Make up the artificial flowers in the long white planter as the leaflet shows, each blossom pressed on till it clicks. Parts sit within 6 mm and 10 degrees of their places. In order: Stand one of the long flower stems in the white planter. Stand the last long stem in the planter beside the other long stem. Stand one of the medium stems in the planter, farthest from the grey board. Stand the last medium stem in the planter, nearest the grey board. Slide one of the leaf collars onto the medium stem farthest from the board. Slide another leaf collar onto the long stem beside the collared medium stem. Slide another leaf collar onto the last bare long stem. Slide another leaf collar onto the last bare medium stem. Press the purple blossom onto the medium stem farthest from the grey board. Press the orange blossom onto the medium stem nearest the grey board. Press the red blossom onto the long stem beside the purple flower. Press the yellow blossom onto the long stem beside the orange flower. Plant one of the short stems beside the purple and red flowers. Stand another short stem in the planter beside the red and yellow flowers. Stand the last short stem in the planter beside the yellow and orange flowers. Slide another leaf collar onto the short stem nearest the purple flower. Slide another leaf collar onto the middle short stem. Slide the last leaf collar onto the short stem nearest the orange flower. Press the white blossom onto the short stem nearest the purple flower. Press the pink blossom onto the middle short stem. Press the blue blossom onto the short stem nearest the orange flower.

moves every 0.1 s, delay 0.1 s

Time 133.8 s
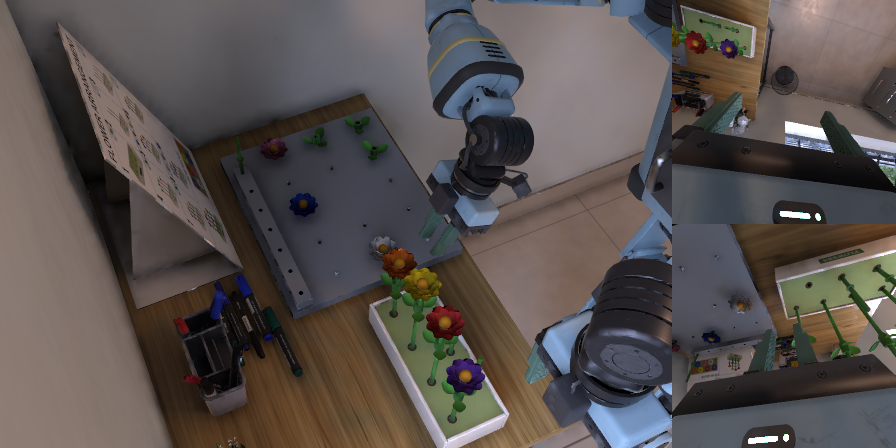C554 R525750424463592485540501408026e539685508 L549681318499600500541501409110e619645292

R464506536
R463506535
R463506535e513490524
R463506536
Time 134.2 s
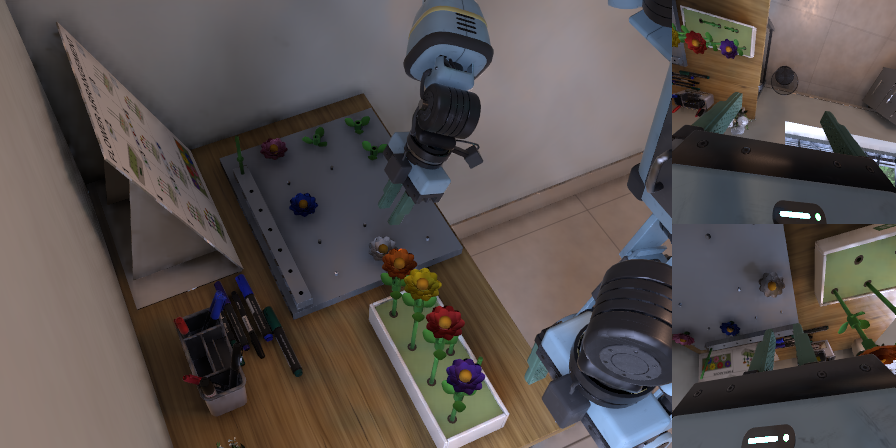C554 R509753440463592485540501408026e546681521 L548681318499600500541500409110e619645292

R463506536
R464505537
R465504537
R466503538
